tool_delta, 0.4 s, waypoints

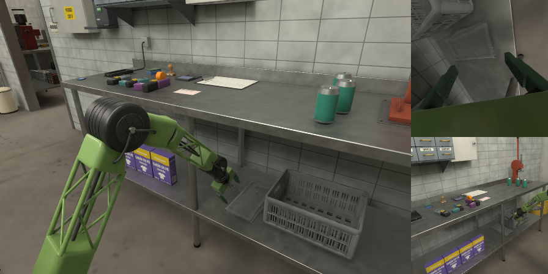R 97 723 941, 35 85 39, -57 53 -64, 104. Camera 1210, -1 42 91, 100 3 0

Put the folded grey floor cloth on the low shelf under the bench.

done
